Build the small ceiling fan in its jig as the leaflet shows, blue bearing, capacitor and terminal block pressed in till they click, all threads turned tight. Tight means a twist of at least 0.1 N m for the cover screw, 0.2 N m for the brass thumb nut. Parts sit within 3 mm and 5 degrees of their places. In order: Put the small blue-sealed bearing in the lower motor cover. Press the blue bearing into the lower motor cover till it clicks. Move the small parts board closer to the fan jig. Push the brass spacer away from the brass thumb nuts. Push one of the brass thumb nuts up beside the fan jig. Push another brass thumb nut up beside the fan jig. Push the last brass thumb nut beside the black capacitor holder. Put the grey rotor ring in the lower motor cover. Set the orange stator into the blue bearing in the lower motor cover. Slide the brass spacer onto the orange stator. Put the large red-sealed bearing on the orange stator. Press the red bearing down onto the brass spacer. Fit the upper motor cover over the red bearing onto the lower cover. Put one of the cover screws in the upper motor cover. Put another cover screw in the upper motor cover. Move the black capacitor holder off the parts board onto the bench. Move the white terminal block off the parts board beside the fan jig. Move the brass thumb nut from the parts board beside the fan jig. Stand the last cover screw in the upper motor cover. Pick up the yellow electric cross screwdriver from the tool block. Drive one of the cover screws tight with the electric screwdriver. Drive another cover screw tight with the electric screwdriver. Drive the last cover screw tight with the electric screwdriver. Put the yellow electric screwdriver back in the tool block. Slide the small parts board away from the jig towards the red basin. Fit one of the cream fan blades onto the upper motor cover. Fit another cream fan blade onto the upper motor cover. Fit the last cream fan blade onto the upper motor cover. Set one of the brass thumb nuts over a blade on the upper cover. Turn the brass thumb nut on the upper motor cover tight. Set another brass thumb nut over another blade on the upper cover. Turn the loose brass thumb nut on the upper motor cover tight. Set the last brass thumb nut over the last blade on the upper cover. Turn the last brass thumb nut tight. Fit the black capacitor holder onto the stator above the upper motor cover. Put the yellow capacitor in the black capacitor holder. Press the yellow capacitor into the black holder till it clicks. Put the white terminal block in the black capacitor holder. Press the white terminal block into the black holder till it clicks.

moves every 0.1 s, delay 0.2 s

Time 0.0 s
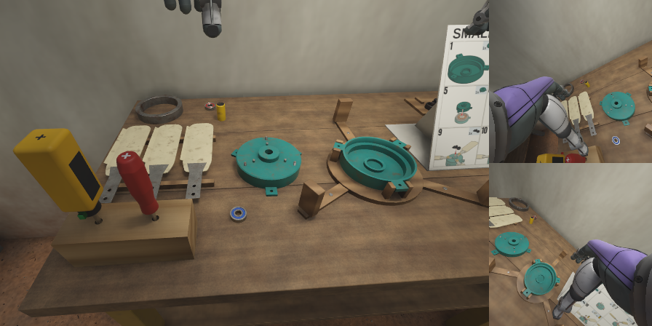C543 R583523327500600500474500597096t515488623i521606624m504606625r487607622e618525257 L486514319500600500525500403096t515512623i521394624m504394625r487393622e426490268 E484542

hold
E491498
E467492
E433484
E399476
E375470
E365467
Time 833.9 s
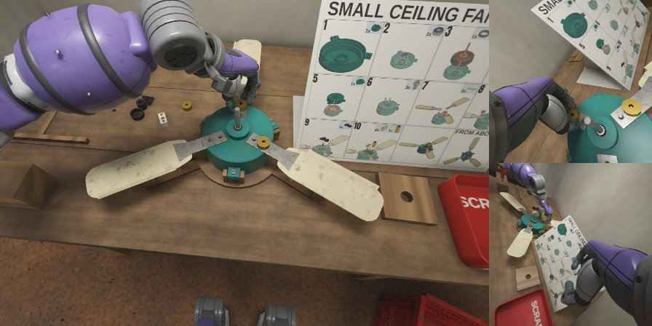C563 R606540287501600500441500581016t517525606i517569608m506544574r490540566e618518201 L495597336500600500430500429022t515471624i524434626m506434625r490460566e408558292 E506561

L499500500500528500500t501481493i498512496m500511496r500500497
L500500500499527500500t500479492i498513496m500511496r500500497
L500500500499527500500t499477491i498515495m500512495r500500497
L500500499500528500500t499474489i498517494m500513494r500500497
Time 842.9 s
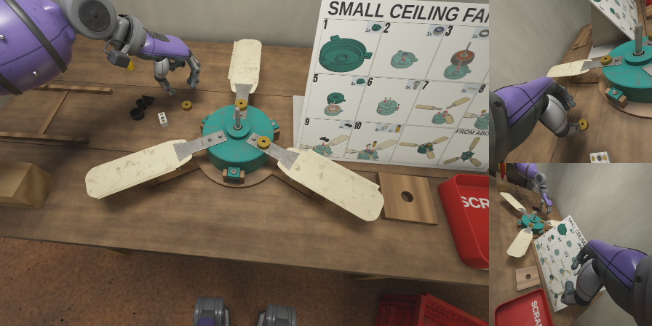C563 R606539287501600500442500581016t517525606i517569608m506544574r490540566e618518201 L460603353501600500421501439035t515478624i524428625m507428625r490460566e393550283 E506561

hold
hold
hold
hold
hold
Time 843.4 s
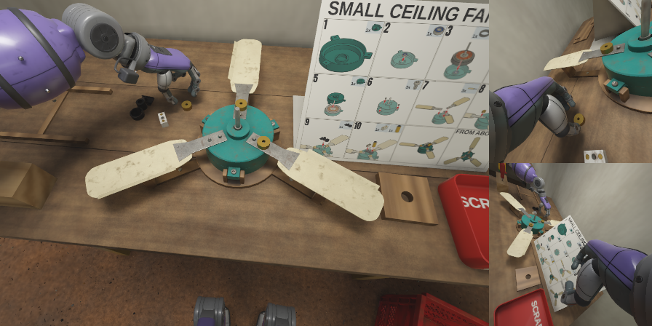C563 R606539287501600500441500581016t517525606i517569608m506544574r490540566e618518201 L460609354501600500422501437035t515478624i524428625m507428625r490460566e393552283 E506561

hold
L500507500
L500513500
L501516500499500501500
L500514501
L500511500
L500508500
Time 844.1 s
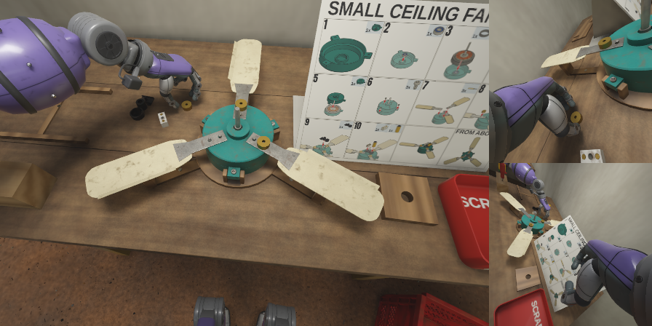C563 R606539287501600500441500581016t517525606i517569608m506544574r490540566e618518201 L460613354500600500422500437035t515478624i524428625m507428625r490460566e394554283 E506561

L500505500
hold
hold
Lt500497500i500503500m500503500
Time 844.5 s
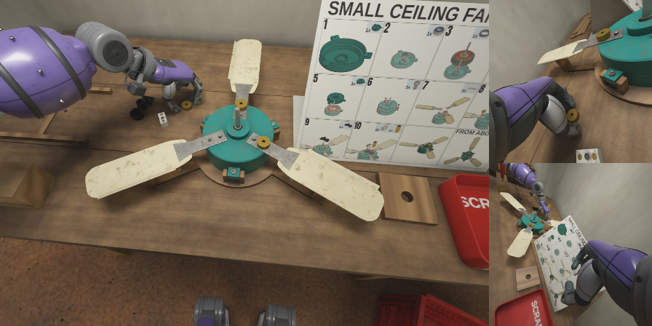C563 R606539287501600500441500581016t517525606i517569608m506544574r490540566e618518201 L460617354500600500422500437035t515478624i524429625m507428625r490460566e395555283 E506561

Lt500492500i500508500m500508500
Lt500496500i500504500m500503500
Lt501492499i499504499m499503499r500500499
Lt501486496i499507498m499506497r500500497
Lt502483495i499508498m499508497
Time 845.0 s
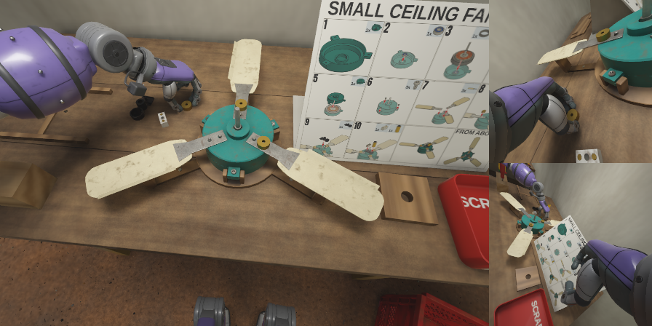C563 R606539287501600500442500581016t517525606i517569608m506544574r490540566e618518201 L460617354500600500422500437025t515473624i524433625m507433625r490460566e395555283 E506561

Li499508498m500507498r500500497
Lr500500497
hold
Li499508498r500500497
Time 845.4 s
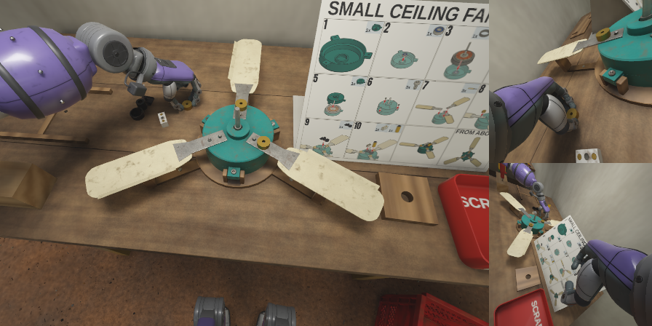C563 R606539287501600500442500581016t517525606i517569608m506544574r490540566e618518201 L460617354500600500422500437018t515469623i524435625m506435624r490460563e395555283 E506561

hold
Lr500499497
hold
L500500500
L500496500r500499498
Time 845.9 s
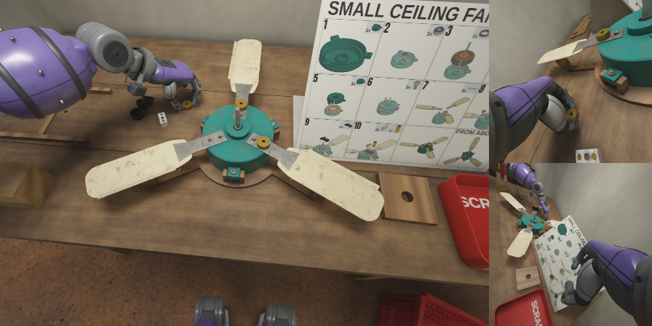C563 R606539287501600500442500581016t517525606i517569608m506544574r490540566e618518201 L460617354500600500422500437018t515469623i524436625m506435624r490459559e395555283 E506561

L500490500
L500480500e496489501
L501471499e494485501
L503463496500496500500
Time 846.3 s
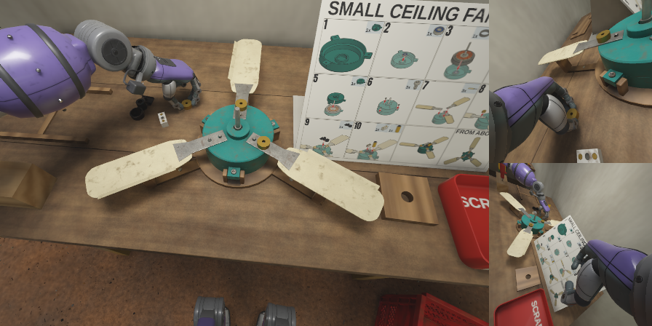C563 R606539287501600500442500581016t517525606i517569608m506544574r490540566e618518201 L460615354500600500422500437018t515469623i524436625m506435624r490458556e395555283 E506561

L505463490500490500500
L509473482500481500500
L512485475499474500500
L515491471499470500500
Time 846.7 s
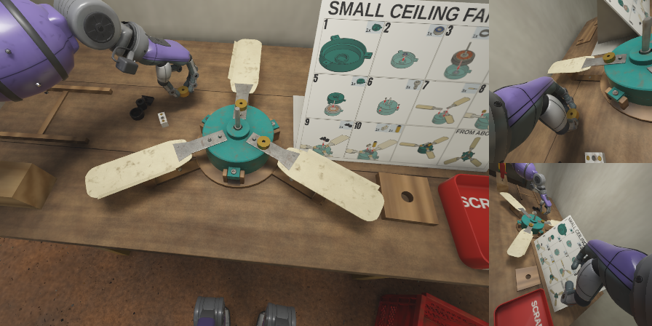C563 R606539286501600500441500581016t517525606i517569608m506544574r490540566e618518201 L461601352500600500426500432018t515469623i524436625m506435624r490458556e392548282 E506561

L517491469500467500500
L518490467500466500500
L518490467500465500500
L518490467500465500500e528513522
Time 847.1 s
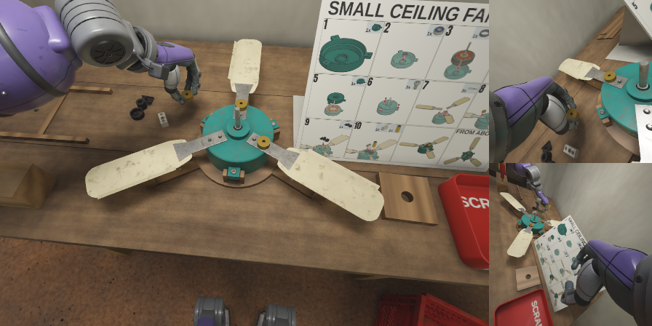C563 R606539287501600500442500581016t517525606i517569608m506544574r490540566e618518201 L467596340500600499459499409018t515469623i524436625m506435624r490458556e391549281 E506561

L517491468500465500500e536513525
L517491469499467500500e540511527
L517492471499471500500e539491531
L514494477499476501500e532461534
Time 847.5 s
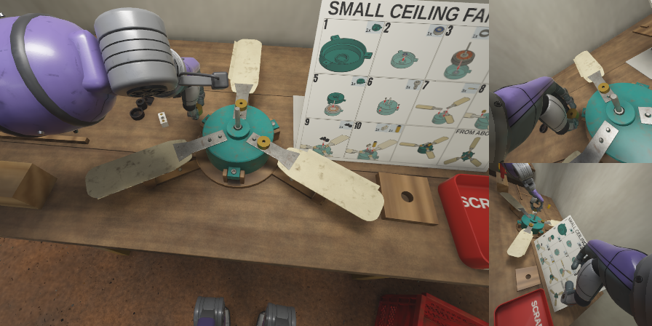C563 R606539287501600500441500581016t517525606i517569608m506544574r490540566e618518201 L473592326501600500508500400018t515469623i524436625m506435624r490458556e401554288 E506561

L509495482499481501500e527448529
L504503488499487501500e519462518
L502511494499493501500e511482509
L500510498
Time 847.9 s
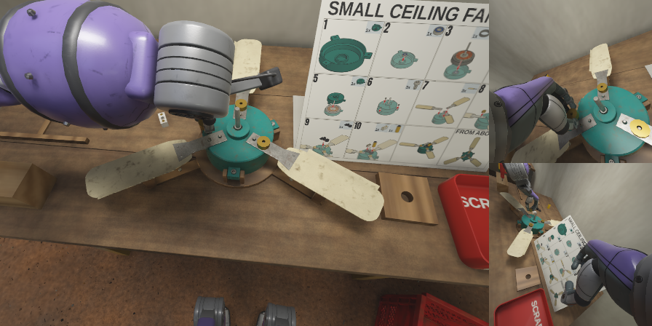C563 R606539287501600500442500581016t517525606i517569608m506544574r490540566e618518201 L479589316501600501542500409018t515469623i524436625m506435624r490458556e414543301 E506561

hold
hold
hold
hold
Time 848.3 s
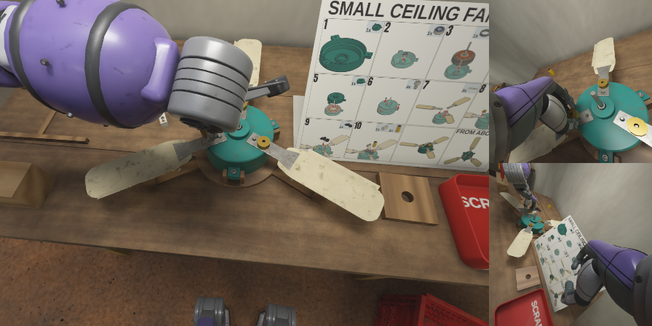C563 R606539286501600500442500581016t517525606i517569608m506544574r490540566e618518201 L479592314500600500548500412018t515469623i524436625m506435624r490458556e417539303 E506561

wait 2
L501505499e502499501
L502510499e503497502
L501511499e503498501
L500508500e502497501
L500506500e502495501
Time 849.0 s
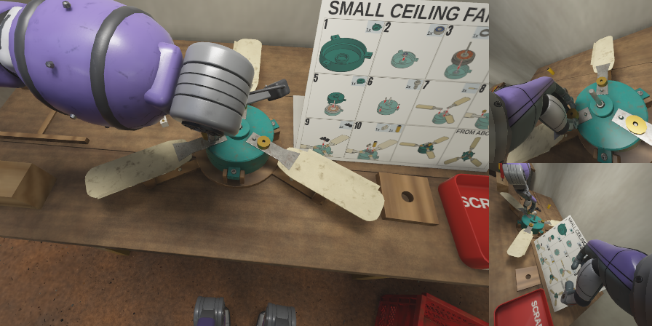C563 R606539286501600500442500581016t517525606i517569608m506544574r490540566e618518201 L480594314500600500548500412018t515469623i524436625m506435624r490458556e418538303 E506561

L500505500e502496501
Le502496501
hold
hold
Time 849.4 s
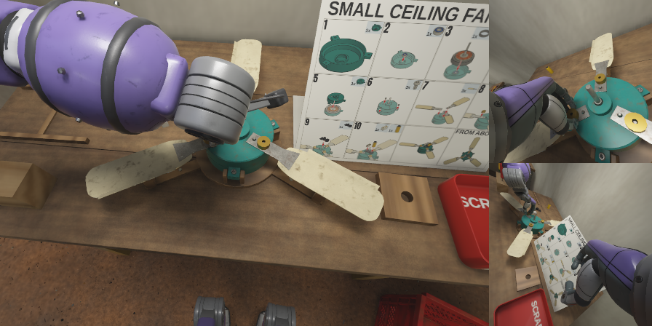C563 R606539287501600500442500581016t517525606i517569608m506544574r490540566e618518201 L480597314500600500548500412018t515469623i524436625m506436624r490458556e419537303 E506561

hold
L500499500500513500500t503485496i498509498m500507498r500499500e492483498
L499498501500527500500i498509497
L498498501499541500500
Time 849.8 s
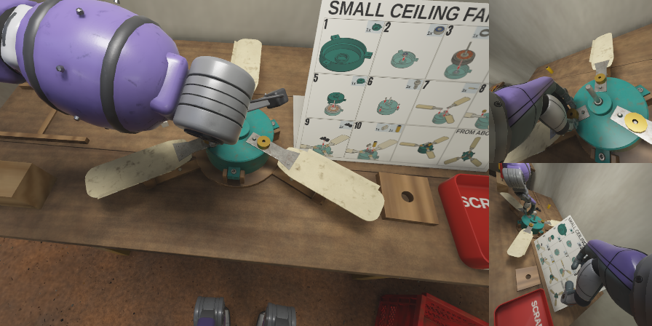C563 R606539286501600500442500581016t517525606i517569608m506544574r490540566e618518201 L480597314500600500547500412018t515469623i524436625m506436624r490458556e419536304 E506561

L499499500499549500500t502482495i499510497m500507497
L499499500500553500500
L499499500500555499500e456486465
L499500500500554499500
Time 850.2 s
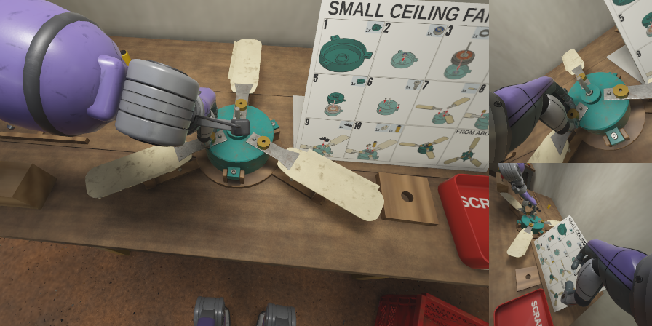C563 R606539287501600500441500581016t517525606i517569608m506544574r490540566e618518201 L479596314500600499488499401018t516470624i523436625m506437624r490457556e406529297 E506561

L499500500500551499500
L499500500500544499500t500483494e490481488
L500500500500535499500
L500500500499529500500
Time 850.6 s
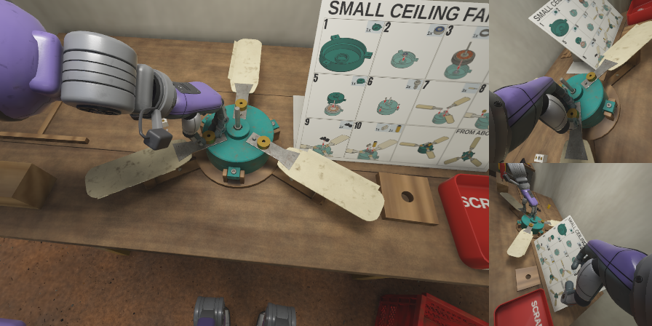C563 R606539286501600500442500581016t517525606i517569608m506544574r490540566e618518201 L479596314500600500423500436018t516469624i524436625m506436624r490457556e391523286 E506561

Re500500500 L499500501499528500500e506490504
L499500501500530500500e503504504
L499500501500532500500
L500500500500532500500
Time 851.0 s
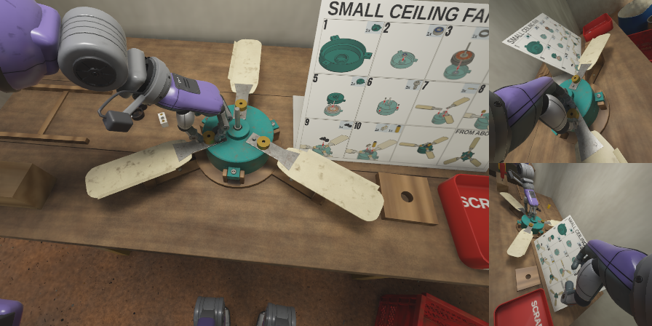C563 R606540287501600500441500581016t517525606i517569608m506544574r490540566e618518201 L479596314500600499403500474018t515469624i524436625m506436624r490457556e392517286 E506561

L500500500500537500500
L500499500500545500500
L500499500500553500500e530512525
L500499500500555500500
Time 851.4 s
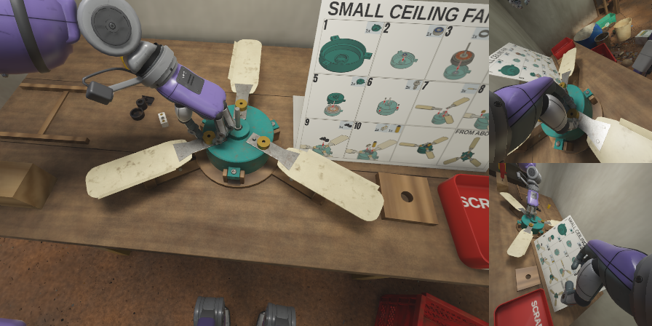C563 R606540287501600500442500581016t517525606i517569608m506544574r490540566e618518201 L479597315500600500403500524018t515468624i524436625m506436624r490457556e395523289 E506561

L501499500500555500500e540505526
L501499500500555500500
L500499500500555500500e545500522
L500499500500556500500
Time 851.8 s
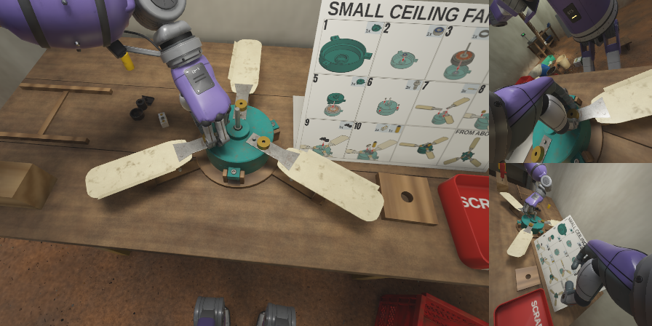C563 R606540287501600500442500581016t517525606i517569608m506544574r490540566e618518201 L479596315500600500447500585018t515469624i524436625m506436624r490457556e409527299 E506561

L500499500501555501500e541494514
L500499500501554501500
L500499500501550501500
L500499500500541500500e520494504
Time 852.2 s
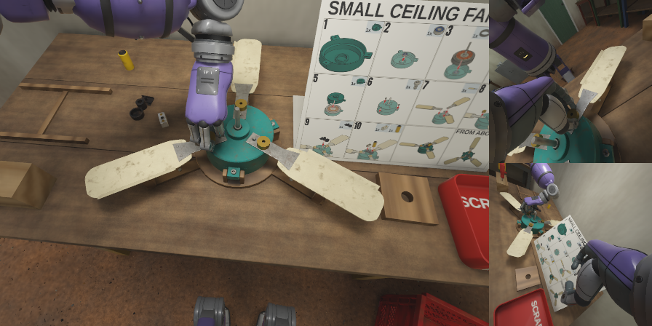C563 R606539287501600500442500581016t517525606i517569608m506544574r490540566e618518201 L479596315501600500524500597018t515469624i524436625m506436624r490457556e426527306 E506561

L500499500500528500500t501492498i499505499m500504499
Lt500501500i500501500m500501500
Li500499500m500499500
L499499500t500501500i500498500m500498500
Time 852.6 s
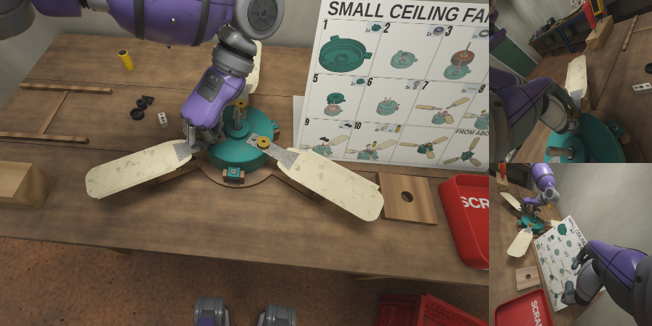C563 R606539287501600500441500581016t517525606i517569608m506544574r490540566e618518201 L479597315500600499569500573019t515470624i524436625m506436625r490457556e435525308 E506561

Lt500501500i500498500m500498500
Lt500502500i500497500m500497500
Lt500502500
Lm500500499
Lt500502500i500499500m500499500r500502504
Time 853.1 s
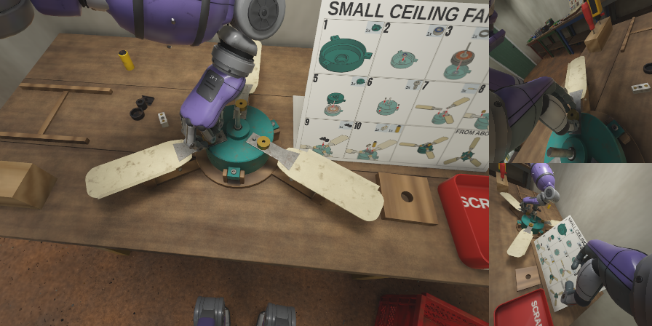C563 R606539287501600500441500581016t517525606i517569608m506544574r490540566e618518201 L479596315500600500569500573025t515473624i524433625m506432625r490457556e435525308 E506561

Lr500503506
Li500499500r500503507
Lt500501500r500501506
hold
L500500500500499500500
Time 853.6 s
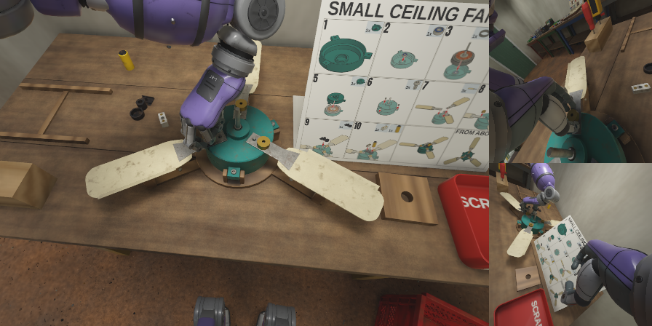C563 R606539287501600500442500581016t517525606i517569608m506544574r490540566e618518201 L479596315500600500568500573029t515475624i524431625m506431625r490460562e435525308 E506561

L501500500500497500500
L501500500501490500500r500500501
L500500500501479500500
L499500500500466500500e484503497
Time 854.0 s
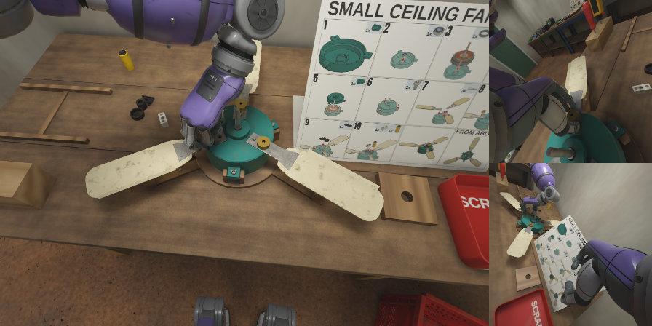C563 R606539287501600500442500581016t517525606i517569608m506544574r490540566e618518201 L479596315500600500567500574029t515475624i524431625m506431625r490460565e435525308 E506561

L499500500499455500500
L499500500500448500500e467504491
L499500500500447499500
L499500500500447499500e459500484
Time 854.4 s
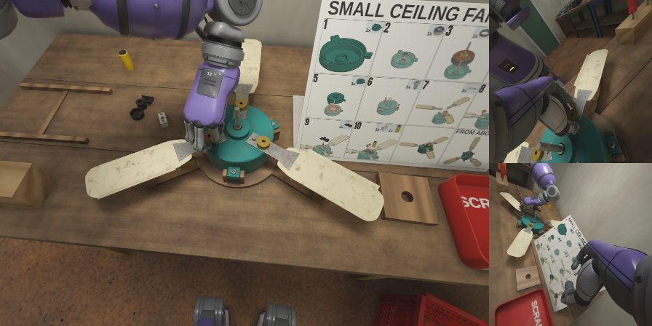C563 R606539286501600500442500581016t517525606i517569608m506544574r490540566e618518201 L479596315500600500528500596029t515475624i524431625m506431625r490460566e429526307 E506561

L499500500500446499500
L499500500500446500500e457496477
L499500499500447500500
L499500499500445499500e460491472
